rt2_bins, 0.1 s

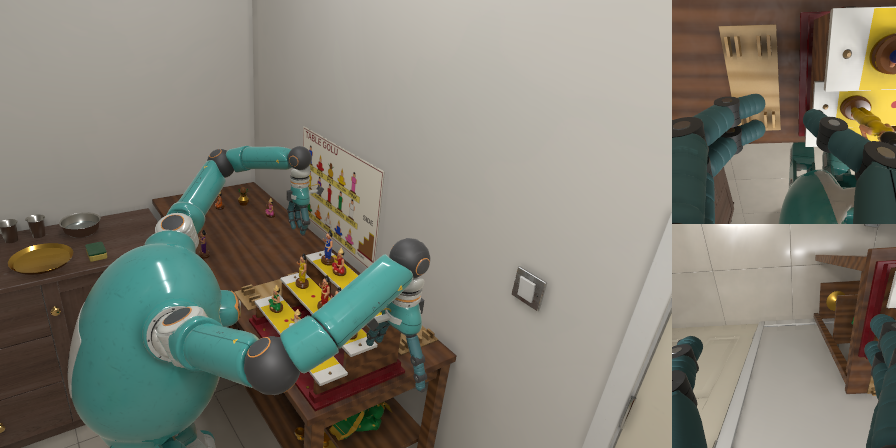R 441 -442 1205, 1 1 -100, -24 97 0, 126, tips 0 -75 145, 12 75 146, -12 74 146. L 432 292 1128, 2 -1 -100, 16 -99 2, 30, tips 0 24 146, 12 -23 147, -12 -23 146. Base. Camera 44 -1161 1907, 30 84 -45, 95 -31 5

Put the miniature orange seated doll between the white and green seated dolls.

0 128 128 128 128 128 128 0 128 128 128 128 128 128 128 128 128 129 146 121 127 128 144 194 128 128 128 128 128 128 128 128 128 128 128 128
